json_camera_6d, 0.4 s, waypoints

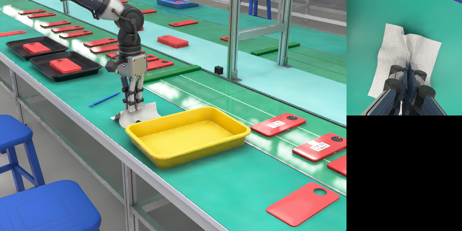R -118 -33 1329, 2 91 41, -65 -30 70, 2. Camera 1303, -1 -91 -41
{"arm": {"position": [-0.118, -0.033, 1.329], "rotation": [-0.759, 0.281, -0.588, -0.651, -0.300, 0.697], "gripper": 0.002}}

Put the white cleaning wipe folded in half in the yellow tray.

{"arm": {"position": [-0.120, -0.097, 1.300], "rotation": [-0.761, 0.274, -0.588, -0.648, -0.302, 0.699], "gripper": 0.000}}
